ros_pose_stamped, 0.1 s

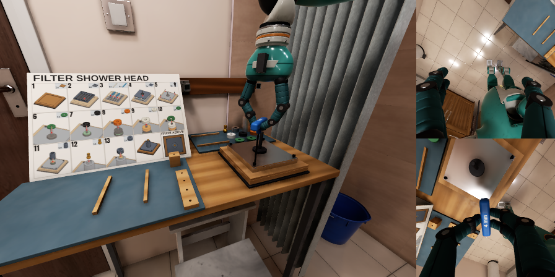R 278 -406 159, 1 2 -100, -100 -1 -1, 10, tips 0 -14 145, 12 13 146, -12 13 146. L 342 184 389, 0 0 -100, 0 -100 0, 126, tips 0 75 145, 12 -74 147, -12 -74 147. Base. Head -52 22. Camera 165 -73 250, 58 -73 -37, -78 -62 0
right_pose: {position: {x: 0.2779, y: -0.4057, z: 0.1589}, orientation: {x: -0.710, y: 0.704, z: 0.001, w: 0.010}}
right_gripper: {position: 0.0101}
right_thumb: {thumb_x: 0.0000, thumb_y: -0.0139, thumb_z: 0.1451}
right_index: {index_x: 0.0115, index_y: 0.0133, index_z: 0.1461}
right_middle: {middle_x: -0.0115, middle_y: 0.0135, middle_z: 0.1456}
left_pose: {position: {x: 0.3417, y: 0.1840, z: 0.3888}, orientation: {x: 1.000, y: 0.000, z: -0.002, w: 0.000}}
left_gripper: {position: 0.1261}
left_thumb: {thumb_x: 0.0000, thumb_y: 0.0751, thumb_z: 0.1454}
left_index: {index_x: 0.0115, index_y: -0.0740, index_z: 0.1466}
left_middle: {middle_x: -0.0115, middle_y: -0.0740, middle_z: 0.1466}
base: {forward: 0.0000, left: 0.0000, turn_left: 0.000}
head: {pan: -0.900, tilt: 0.383}

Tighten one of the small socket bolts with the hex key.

right_pose: {position: {x: 0.2792, y: -0.4067, z: 0.1577}, orientation: {x: -0.666, y: 0.746, z: 0.001, w: 0.010}}
right_gripper: {position: 0.0000}
right_thumb: {thumb_x: 0.0000, thumb_y: 0.0047, thumb_z: 0.1367}
right_index: {index_x: 0.0115, index_y: -0.0036, index_z: 0.1383}
right_middle: {middle_x: -0.0115, middle_y: -0.0030, middle_z: 0.1381}
left_pose: {position: {x: 0.3415, y: 0.1839, z: 0.3890}, orientation: {x: 1.000, y: 0.000, z: -0.002, w: 0.000}}
base: {forward: 0.0001, left: 0.0000, turn_left: 0.000}
